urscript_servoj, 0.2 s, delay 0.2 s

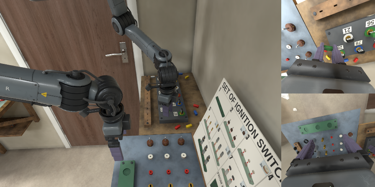R joints -58 15 -7 128 -6 -69 22, 90 -236 185, 0 0 -100, 0 100 0, 94. L joints 5 13 -53 78 -31 -67 53, 270 39 58, 0 0 -100, 48 88 0, 28. Torso joints 757. Base. Camera 211 -603 652, -8 80 -59, 99 2 -10
servoj([-1.0082, 0.2683, -0.1236, 2.2319, -0.1014, -1.1997, 0.3873]) # right
rq_move(0) # right
servoj([0.0811, 0.2292, -0.9222, 1.3548, -0.5350, -1.1641, 0.9303]) # left
rq_move(178) # left
set_torso([0.757])
set_base([0.000, 0.000, 0.0000])

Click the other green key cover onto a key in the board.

servoj([-1.0076, 0.2709, -0.1259, 2.2320, -0.0981, -1.2003, 0.3874]) # right
servoj([0.0786, 0.1820, -0.7051, 1.2818, -0.5059, -1.1802, 1.0292]) # left
rq_move(255) # left
